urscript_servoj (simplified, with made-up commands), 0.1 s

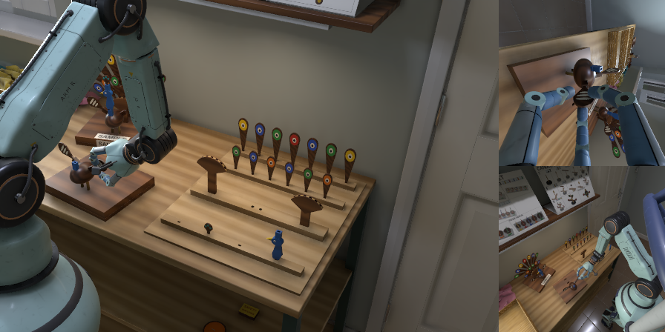R joints 7 40 127 85 55 -137, 390 152 135, 11 80 -59, 61 42 68, 27, tips 0 -21 146, 17 9 146, -20 13 146. Torso joints 314. Base. Camera -460 -699 919, 74 37 -56, 47 -88 3
servoj([0.1279, 0.7036, 2.2196, 1.4799, 0.9571, -2.3963])
rq_move(207)
set_thumb([0.000, -0.021, 0.146])
set_index([0.017, 0.009, 0.146])
set_middle([-0.020, 0.013, 0.146])
set_torso([0.314])
set_base([0.000, 0.000, 0.0000])

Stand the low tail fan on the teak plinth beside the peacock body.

servoj([0.1936, 0.6872, 2.2153, 1.4025, 0.9749, -2.3734])
rq_move(177)
set_thumb([0.000, -0.029, 0.147])
set_index([0.026, 0.015, 0.147])
set_middle([-0.027, 0.016, 0.147])
set_base([0.000, 0.000, -0.0001])
